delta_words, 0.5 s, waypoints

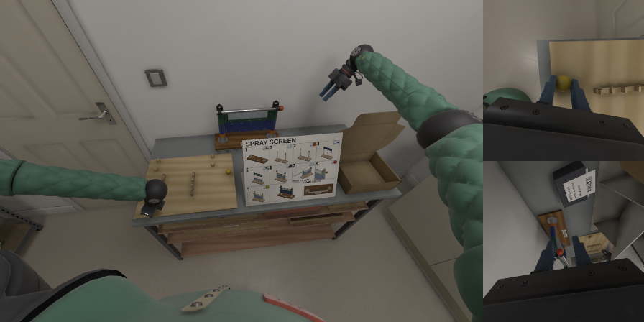R 417 463 845, -50 87 -6, 11 0 -99, 34. L -413 766 375, -43 90 7, 15 0 99, 28. Base. Head 8 48. Camera 1598, 0 75 66, 100 0 0

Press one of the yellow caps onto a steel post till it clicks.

R right 0 tipaway 0 L right 76 up 136 away 121 cw 22 close 28 B500500500 E499500
